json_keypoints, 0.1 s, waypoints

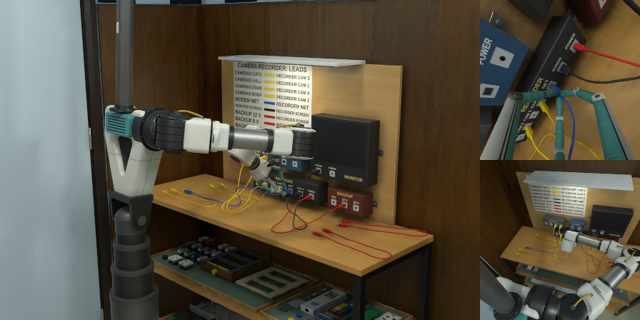R 645 -89 61, 74 -2 -67, -67 -2 -74, 8, tips 0 -14 200, 8 4 198, -8 3 199. Base. Camera -1025 -1635 717, 66 71 -23, 73 -68 -1
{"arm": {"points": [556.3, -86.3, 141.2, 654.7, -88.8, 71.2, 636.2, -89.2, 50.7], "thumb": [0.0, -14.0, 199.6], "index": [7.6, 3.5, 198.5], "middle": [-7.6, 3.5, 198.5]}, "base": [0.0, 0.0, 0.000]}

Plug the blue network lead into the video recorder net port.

{"arm": {"points": [580.4, -89.8, 152.1, 672.9, -89.3, 75.0, 658.9, -89.3, 60.8], "thumb": [0.0, -13.8, 199.0], "index": [-1.2, 1.3, 195.5], "middle": [1.5, 1.4, 195.5]}, "base": [0.0, 0.4, 0.000]}
